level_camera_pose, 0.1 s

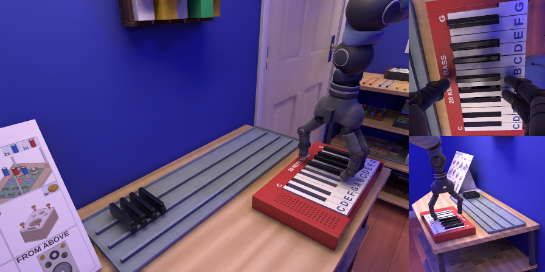R 305 362 594, -4 100 4, 62 5 -78, 101, tips 0 -63 177, 15 62 178, -15 60 178. Base. Camera 438, -1 43 90, 100 3 0
R576591398496600504562505422101t500500500i500500500m500500500 B500500500

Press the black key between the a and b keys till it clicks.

R574587401498600502562503422101i500499500
